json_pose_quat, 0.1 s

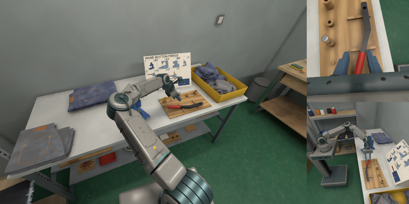R 622 -264 119, 1 -58 -81, -100 0 -1, 36. Base. Head -18 43. Camera 2 124 745, 69 -22 -69, -31 -95 0
{"arm": {"position": [0.622, -0.264, 0.119], "rotation": [0.214, 0.674, -0.672, 0.219], "gripper": 0.036}, "base": [0.000, 0.000, 0.000], "head": [-0.313, 0.756]}

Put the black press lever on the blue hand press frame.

{"arm": {"position": [0.612, -0.290, 0.098], "rotation": [0.228, 0.618, -0.725, 0.200]}}
